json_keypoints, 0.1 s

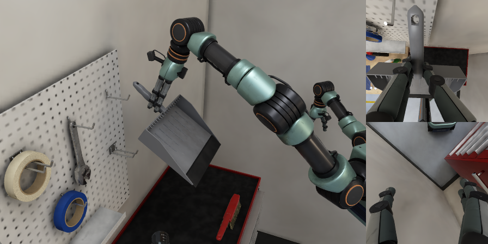R 657 -237 198, 0 0 -100, 0 100 0, 126, tips 0 -75 146, 12 74 147, -12 74 147. L 465 630 632, 26 25 -93, 71 -71 1, 15, tips 0 -4 151, 12 -35 158, -12 -36 158. Camera -437 937 1115, 79 -34 -51, -38 -92 1
{"right": {"points": [657.1, -236.3, 317.5, 656.9, -309.6, 197.7, 656.8, -163.5, 197.4], "thumb": [0.0, -74.9, 145.6], "index": [11.5, 73.6, 146.7], "middle": [-11.5, 73.6, 146.7]}, "left": {"points": [433.0, 599.8, 743.8, 477.1, 617.8, 632.2, 452.4, 642.3, 631.9], "thumb": [0.0, -3.6, 151.2], "index": [11.5, -35.3, 157.8], "middle": [-11.5, -35.7, 157.8]}}

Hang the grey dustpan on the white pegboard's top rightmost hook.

{"right": {"points": [656.8, -236.6, 317.4, 656.8, -309.8, 197.5, 656.7, -163.7, 197.4]}, "left": {"points": [429.2, 602.2, 744.7, 467.7, 625.0, 632.8, 453.1, 639.5, 632.7], "thumb": [0.0, -61.6, 99.2], "index": [11.5, 26.7, 138.7], "middle": [-11.5, 27.2, 138.6]}}
